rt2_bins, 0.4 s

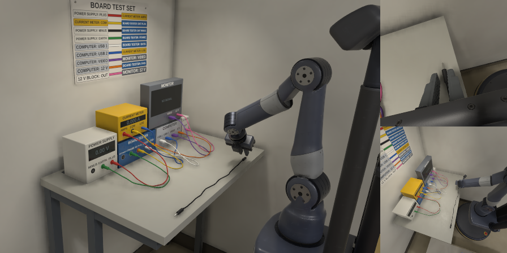R 367 -201 44, 1 -67 -74, -100 -2 0, 17. Base. Camera -85 1008 569, 49 -81 -32, -85 -53 6

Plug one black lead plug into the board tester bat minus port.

0 129 127 127 128 128 128 216 128 128 128
